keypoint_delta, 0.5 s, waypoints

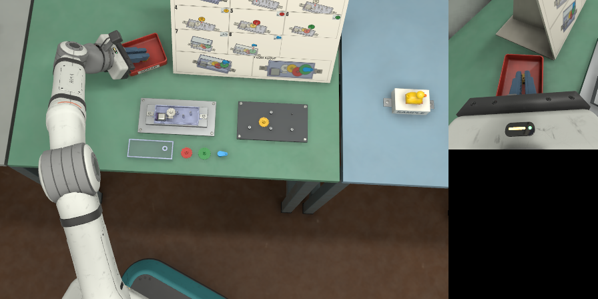R -209 1266 600, 64 67 38, 51 0 -86, 6. Camera 1291, 1 97 26, 100 -1 0

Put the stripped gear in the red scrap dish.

R500503499494499511506499492
